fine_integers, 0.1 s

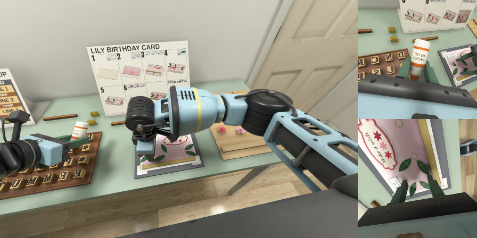R 449 44 22, 3 2 -100, -99 14 -3, 51. L 487 261 109, 67 -33 -66, -43 -90 1, 33. Base. Head -10 49. Camera 199 -14 478, 64 -12 -76, -18 -98 0
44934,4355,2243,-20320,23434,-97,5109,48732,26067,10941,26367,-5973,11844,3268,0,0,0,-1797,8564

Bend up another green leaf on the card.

44773,4592,2243,-20357,23429,-123,5127,48719,26052,10968,26365,-5974,11853,2336,7,-13,0,-1776,8567
